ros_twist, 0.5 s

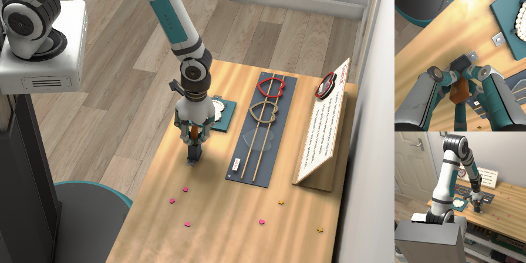R 462 -139 73, -2 -2 -100, 94 -34 -2, 11, tips 0 -14 145, 18 -6 146, 8 11 146, -8 11 146, -17 -6 146. Base. Camera 409 -1326 1273, 4 71 -70, 100 -6 -1

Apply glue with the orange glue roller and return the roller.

twist: {linear: {x: 0.000, y: 0.000, z: 0.000}, angular: {x: 0.00, y: 0.00, z: 0.00}}
gripper: {position: 0.036}
thumb: {thumb_x: 0.000, thumb_y: -0.105, thumb_z: 0.051}
index: {index_x: 0.117, index_y: -0.031, index_z: 0.074}
middle: {middle_x: 0.025, middle_y: 0.078, middle_z: 0.040}
ring: {ring_x: -0.025, ring_y: 0.078, ring_z: 0.040}
little: {little_x: -0.119, little_y: -0.031, little_z: 0.077}
cmd_vel: {linear: {x: 0.000, y: 0.000}, angular: {z: 0.000}}
